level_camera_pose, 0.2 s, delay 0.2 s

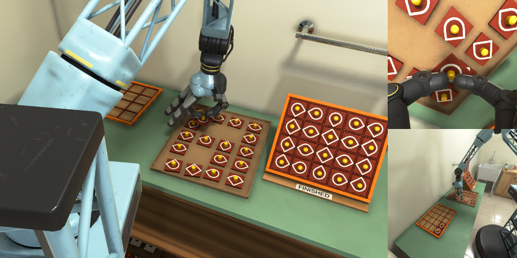R 56 714 916, -7 100 -1, -97 -7 -22, 6, tips 0 -17 158, 30 111 167, 0 12 160, -30 111 168. Camera 772, 2 64 77, 100 -4 0
R514678479493600499403493478006t500500500i500500500m500500500r500500500

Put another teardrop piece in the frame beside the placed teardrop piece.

R488676486492600501402492519002t500502499m500498499r500506495
